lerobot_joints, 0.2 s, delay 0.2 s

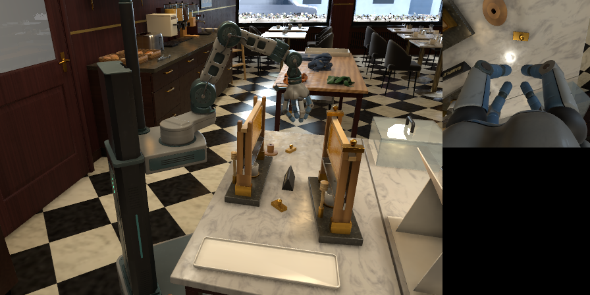R joints -25 47 17 101 2 51 -6, 603 -95 193, 16 -9 -98, 94 -30 18, 34, tips 0 -26 157, 26 0 157, 0 26 157, -26 0 157. Torso joints 584. Base. Camera -338 -1296 712, 38 83 -41, 91 -42 -1
{"j1.pos": -25.4, "j2.pos": 47.4, "j3.pos": 17.1, "j4.pos": 101.5, "j5.pos": 1.8, "j6.pos": 51.2, "j7.pos": -5.6, "grip.pos": 21, "thumb_x.pos": 0.0, "thumb_y.pos": -26.4, "thumb_z.pos": 157.4, "index_x.pos": 26.3, "index_y.pos": 0.0, "index_z.pos": 157.4, "middle_x.pos": 0.0, "middle_y.pos": 26.5, "middle_z.pos": 157.5, "ring_x.pos": -25.8, "ring_y.pos": 0.0, "ring_z.pos": 157.0, "t1.pos": 583.7, "forward.pos": 0.0, "left.pos": 0.0, "turn_left.pos": 0.0}

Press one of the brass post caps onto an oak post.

{"j1.pos": -27.2, "j2.pos": 44.1, "j3.pos": 33.2, "j4.pos": 94.5, "j5.pos": -0.4, "j6.pos": 51.7, "j7.pos": 5.7, "grip.pos": 21, "thumb_x.pos": 0.0, "thumb_y.pos": -26.6, "thumb_z.pos": 157.4, "index_x.pos": 26.9, "index_y.pos": 0.0, "index_z.pos": 157.1, "middle_x.pos": 0.0, "middle_y.pos": 26.4, "middle_z.pos": 157.1, "ring_x.pos": -26.2, "ring_y.pos": 0.0, "ring_z.pos": 157.1, "t1.pos": 582.9, "forward.pos": -0.3, "left.pos": 0.0, "turn_left.pos": 0.0}
